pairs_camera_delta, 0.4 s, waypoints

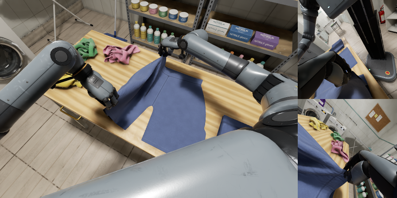R 83 -249 790, -17 32 93, -78 -62 8, 0, tips 17 44 121, 25 60 125, 6 60 125, -13 53 121. L -164 20 546, 0 51 86, -89 -39 23, 0, tips 18 -44 120, 25 -59 125, 6 -59 124, -13 -53 121. Base. Head -18 60. Camera 1483, 0 -50 -87

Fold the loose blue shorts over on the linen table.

R: position x=+33 y=+10 z=-17 rotation rx=+1.6 ry=-2.7 rz=+0.5 thumb thumb_x=+3 thumb_y=+20 thumb_z=-10 index index_x=-1 index_y=-17 index_z=-7 middle middle_x=+0 middle_y=-10 middle_z=-4 ring ring_x=+0 ring_y=+0 ring_z=+0 | L: position x=+58 y=+17 z=-30 rotation rx=+0.0 ry=+0.4 rz=-0.2 thumb thumb_x=+2 thumb_y=-18 thumb_z=-8 index index_x=-1 index_y=+17 index_z=-7 middle middle_x=+0 middle_y=+8 middle_z=-3 ring ring_x=+0 ring_y=+0 ring_z=+0 | base forward=+0 left=+0 turn_left=+0.0
